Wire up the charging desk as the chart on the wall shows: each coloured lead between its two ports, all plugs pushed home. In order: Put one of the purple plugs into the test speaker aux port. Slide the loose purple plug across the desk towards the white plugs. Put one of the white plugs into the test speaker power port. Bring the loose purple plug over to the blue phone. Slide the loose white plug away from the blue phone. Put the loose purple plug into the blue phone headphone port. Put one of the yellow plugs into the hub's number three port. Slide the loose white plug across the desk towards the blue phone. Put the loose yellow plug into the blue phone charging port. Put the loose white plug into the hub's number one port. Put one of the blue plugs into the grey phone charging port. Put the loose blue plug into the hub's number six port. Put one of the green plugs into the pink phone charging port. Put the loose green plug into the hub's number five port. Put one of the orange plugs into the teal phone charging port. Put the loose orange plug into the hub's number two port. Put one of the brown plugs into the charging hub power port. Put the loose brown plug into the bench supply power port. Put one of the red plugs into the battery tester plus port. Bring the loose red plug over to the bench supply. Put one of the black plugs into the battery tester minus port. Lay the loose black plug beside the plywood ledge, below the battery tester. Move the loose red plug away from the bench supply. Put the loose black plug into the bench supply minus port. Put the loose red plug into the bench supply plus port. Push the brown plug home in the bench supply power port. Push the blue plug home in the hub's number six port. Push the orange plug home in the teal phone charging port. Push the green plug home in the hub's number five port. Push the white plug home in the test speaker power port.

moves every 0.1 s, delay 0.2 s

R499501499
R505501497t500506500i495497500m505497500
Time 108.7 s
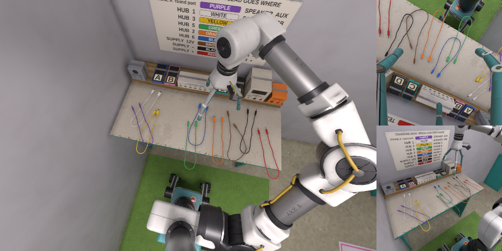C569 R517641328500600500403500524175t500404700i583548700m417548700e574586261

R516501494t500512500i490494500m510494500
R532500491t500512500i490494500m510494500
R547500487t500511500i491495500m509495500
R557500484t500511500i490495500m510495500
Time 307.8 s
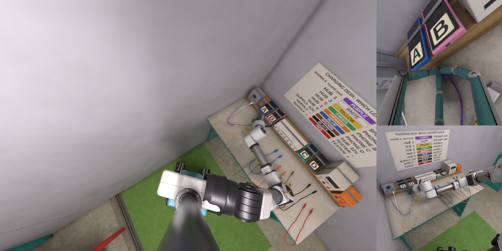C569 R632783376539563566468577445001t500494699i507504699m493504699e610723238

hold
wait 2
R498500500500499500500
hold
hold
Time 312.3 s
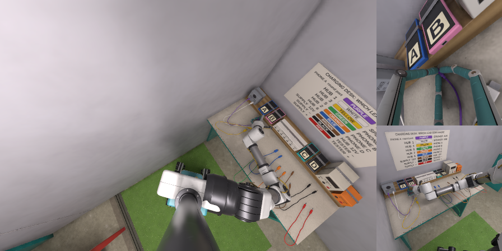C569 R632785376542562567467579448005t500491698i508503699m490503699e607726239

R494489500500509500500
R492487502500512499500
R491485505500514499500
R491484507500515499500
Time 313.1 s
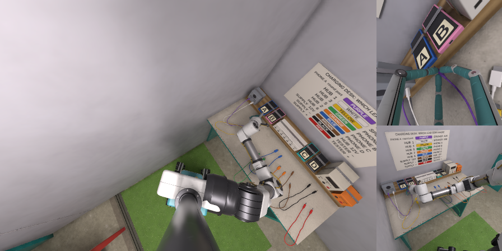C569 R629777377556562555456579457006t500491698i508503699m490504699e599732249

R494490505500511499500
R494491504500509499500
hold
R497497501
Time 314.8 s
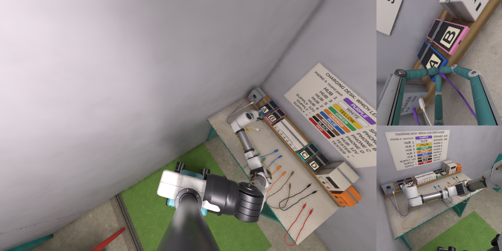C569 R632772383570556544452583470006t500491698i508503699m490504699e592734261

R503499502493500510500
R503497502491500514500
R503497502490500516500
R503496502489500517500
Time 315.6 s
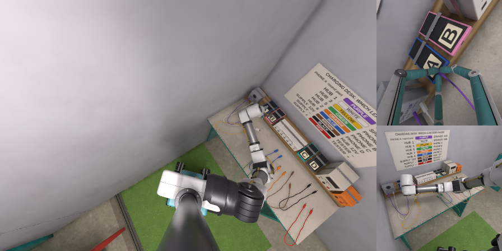C569 R634772384552579533434561457005t500491698i508503699m490504699e595727271

hold
hold
hold
hold
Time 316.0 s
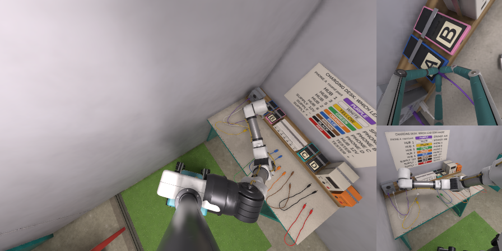C569 R634772384546584529429554455006t500491698i508502699m490504699e596726273

R499501500
Rt500501500i496500499m504499499
R499502500i497500499
Rt500501500i499500500m501500500
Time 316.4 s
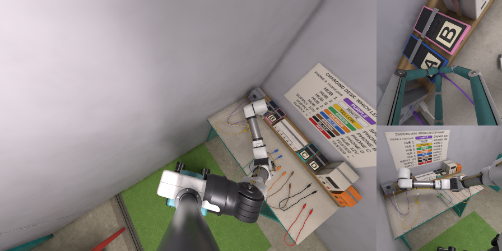C569 R634772384546584529429554455006t500491698i508502699m490504699e595726273

R498503499t500499500i501500500m499500500
R497504499t500498500i501501500m499501500
R497505498t500499500i500501500
R497505498i500501500
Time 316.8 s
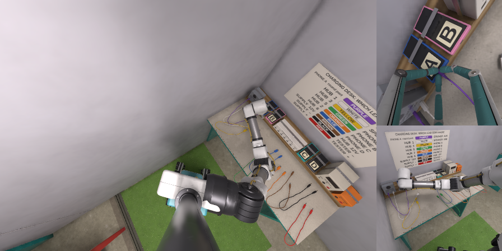C569 R634772384546584529429555455007t500491698i509502699m490503699e595726273

R497505498501500500500t500497500i503503500m497502500
R497506498502500497500t500497500
R497507498505500493500t500497500e496508489
R497507498506500490500e495510487
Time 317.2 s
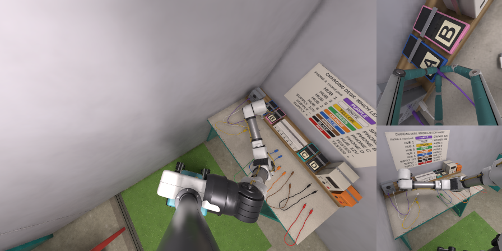C569 R633773384547583530430555455013t500487698i511504699m488505699e595727272

R497506498507500490500
R498505499505500492500t500501500
hold
Rt500502500
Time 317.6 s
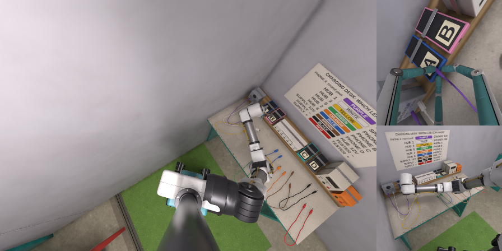C569 R633774384555576535436565459017t500484699i513505699m486506699e594730268

Rt500502500
Rt500502500
Rt500502500
R499502499500500499500t500501500i498501500m502501500
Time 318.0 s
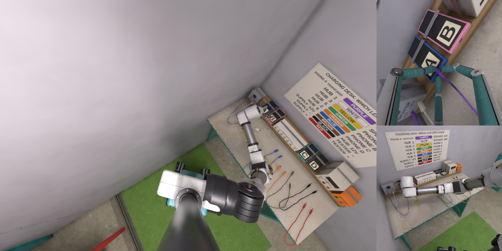C569 R633774384557574536438567460016t500485699i513505699m486506699e594731268

R499502499502501497500t500504499i492497498m508497498
R498503499504502493500t500505498m509497497
R497504498507502488500t500506499i493497498m507496498
R496505497510501484500t500506499i494496498
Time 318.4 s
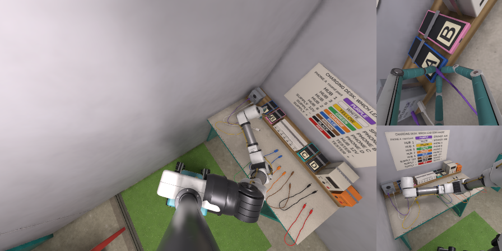C569 R633774384559572537439570462010t500486698i509505698m491505698e593731267

R495506497512500481500t500507498i492495497m506496498
R495506497512500480500t500508498i491494497m509495497
R495506497512500480500t500509497i490493496m511494496
R495506498512500480500t500509497i489493495m512494495
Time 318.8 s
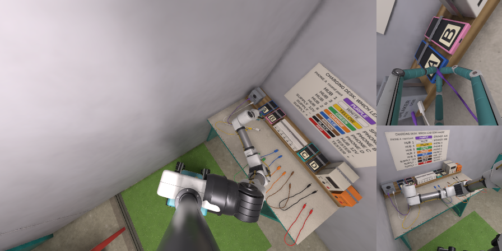C569 R633774384572554544454584472007t500488698i507504698m492504698e591735263

R496506498512499480500t500509497i487492495m513493495
R496505498511499483500t500510497i486492494m514493494
hold
R497501499
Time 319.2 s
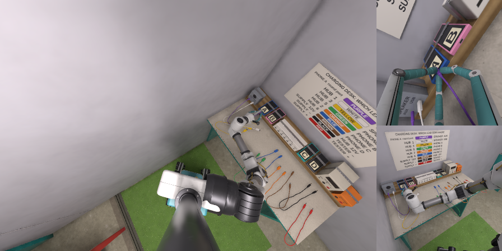C569 R633774384581531549474595484005t500490698i507503698m492504698e588737260

hold
hold
hold
R491498495
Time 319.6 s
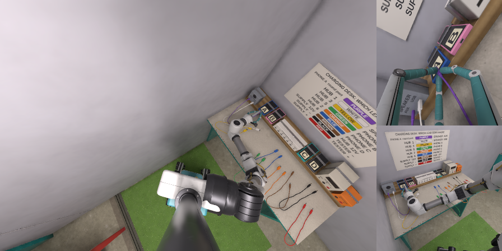C569 R632774384582526551478597487005t500490698i507504698m492504698e587737260

R483497491499500500500t500508497i485493494m515494494
R473498491497500504500
R468501495495500508500
R471504504494500509500
R479506510495500508500
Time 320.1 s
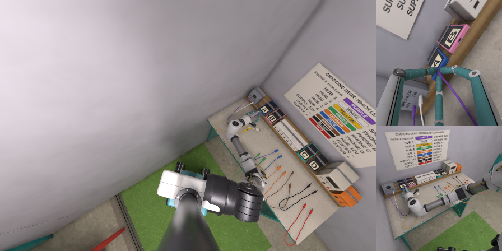C569 R627774381581529550475596485005t500490698i507504698m493504698e585739259

R488505510
hold
hold
hold
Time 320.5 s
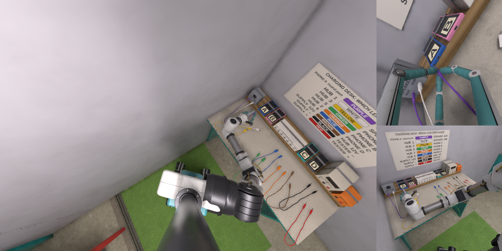C569 R620776384579538549468592480005t500490698i507504698m493505698e582740261

Ri484494493
hold
R501500501499501501500
R505500503498502504500
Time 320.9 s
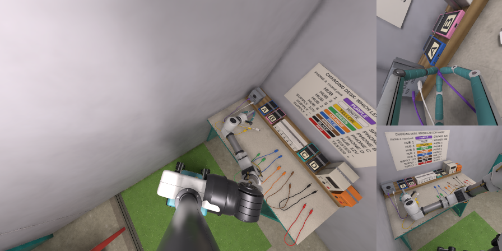C569 R620776384578538549467592480005t500490698i507504698m493505698e582740262

R508501505497503505500
R508501505
R506501503498501502500
hold
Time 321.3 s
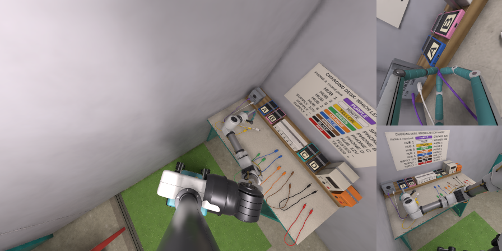C569 R622777385578543546463590478005t500490698i506505698m492505698e582739264

hold
hold
R500499500502498498500t500510497i483491492m518492492
R501500500503497497500t500511496i481490491m520491491
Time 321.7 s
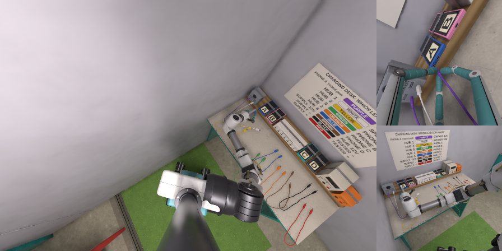C569 R623777386578544545462590477005t500490698i506505698m492505698e582739265

R501500500503497497500i480490491
R502500500t500511496m520491491
R501500501
R501500501
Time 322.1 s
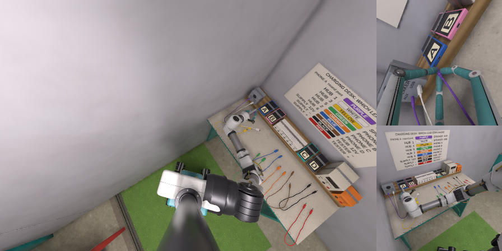C569 R624777386578541548465591479004t500490697i506504698m493505698e584739263

R502500502
R502500502
hold
hold
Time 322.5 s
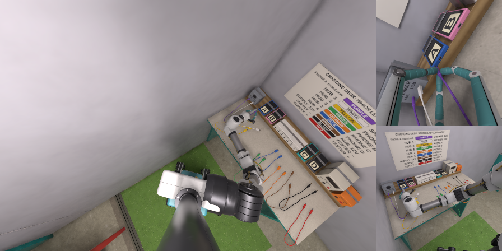C569 R624777387577540549465591479004t500491697i506505698m493505698e584738263

hold
R502500501t500511496i481488490m521489490
R504500502
R505500502t500512496i480487490
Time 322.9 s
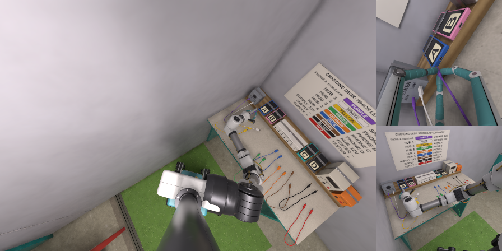C569 R625777387577540549465591479004t500491697i505505697m493505697e584738264

R506500502
R507500503
R507500503
R505500503
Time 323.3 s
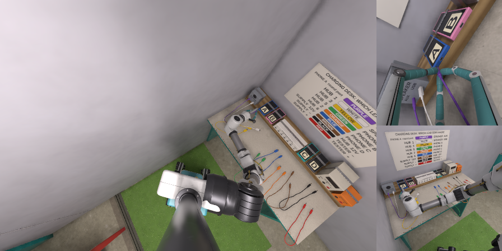C569 R626776388577540549465591479004t500491697i505506697m494506697e585738264

R505500502
Rt500511497i481485490m521487490
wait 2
R506500502t500512496i479483489m522485489
R507499502i479483488
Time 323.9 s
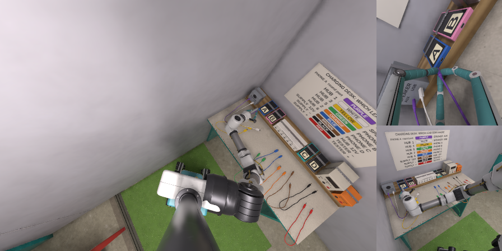C569 R627776388577541549465591479003t500492697i505506697m494506697e585738265

R508499503m522485488
R509499503
R509499503
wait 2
Ri479481488m521482489
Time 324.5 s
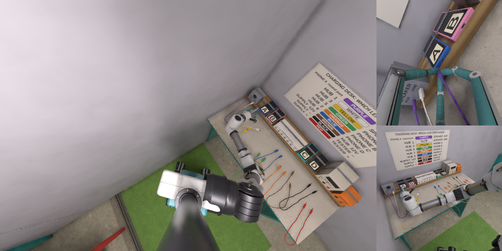C569 R628776388577541549465591479003t500492696i505507697m495507697e586738265

hold
Ri481480489m519480489
R507499502t500515495i477478486m523478486
R508499502i476477485m524477485
R509498502
R510498503t500516495m523476485
